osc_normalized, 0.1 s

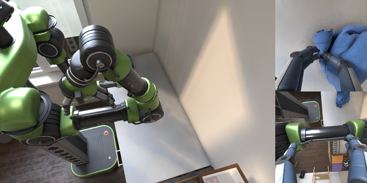R 254 -227 1485, 0 0 -100, 100 0 0, 126, tips 0 -75 146, 12 74 147, -12 74 147. L 509 143 826, 0 0 -100, 87 -50 0, 0, tips 0 6 142, 12 -8 145, -12 -7 144. Base. Camera 342 -490 1925, 15 54 -83, 97 -25 1

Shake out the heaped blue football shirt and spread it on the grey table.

[0.000, 0.000, 0.000, 0.000, 0.000, 0.000, -1.00, 0.000, 0.000, 0.000, 0.000, 0.000, 0.000, 0.000, 0.000, 0.000, -0.001, 0.000, 0.075, 0.000, 0.000, 0.000, 1.00, 0.000, 0.000, 0.000, 0.000, 0.000, 0.000, 0.000, 0.000, 0.000, 0.000, 0.000, 0.000]
